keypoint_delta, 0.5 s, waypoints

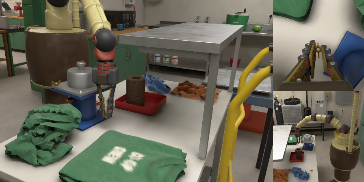R -109 400 893, 0 100 -1, -98 0 18, 13. Camera 483, 1 33 94, 100 -3 0

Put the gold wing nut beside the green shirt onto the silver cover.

R483415502479500523520500480
